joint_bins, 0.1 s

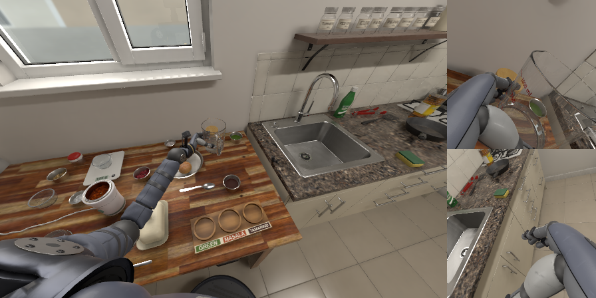R joints -46 39 71 130 71 -64 76, 351 -512 313, 67 47 -58, 46 -87 -18, 96, tips 15 -12 123, 21 106 124, 4 106 125, -13 107 122, -28 104 102. L joints 17 23 -8 88 37 -29 66, 684 245 172, 59 -73 -34, -78 -63 0, 96, tips 15 12 123, 20 -110 122, 3 -105 125, -13 -102 122, -28 -101 104. Torso joints 821. Base. Head 16 44. Camera 129 23 677, 69 20 -69, 28 -96 0

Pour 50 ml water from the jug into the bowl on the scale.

128 128 128 128 128 128 128 255 128 128 128 128 128 128 128 128 128 128 128 128 128 128 128 119 126 140 137 119 125 134 238 128 128 128 128 128 128 128 128 128 128 128 128 128 128 128 128 128 128 128 128 128
